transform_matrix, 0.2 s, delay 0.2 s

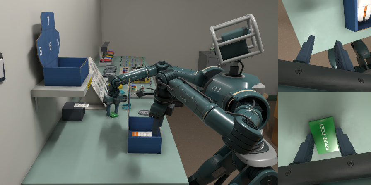R 600 -331 14, 8 -12 -99, -80 -60 1, 44. L 395 246 193, 9 -24 -97, -44 -88 18, 40. Base. Camera 508 1185 627, -4 -95 -30, -100 4 2
right matrix: 0.595 -0.800 0.079 0.600 -0.791 -0.601 -0.119 -0.331 0.142 0.009 -0.990 0.014; gripper: 0.044
left matrix: 0.896 -0.436 0.086 0.395 -0.405 -0.881 -0.243 0.246 0.182 0.183 -0.966 0.193; gripper: 0.040
base: 0.000 0.000 0.000

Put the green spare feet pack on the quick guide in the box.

right matrix: 0.595 -0.799 0.080 0.598 -0.791 -0.601 -0.119 -0.327 0.143 0.007 -0.990 0.051; gripper: 0.041
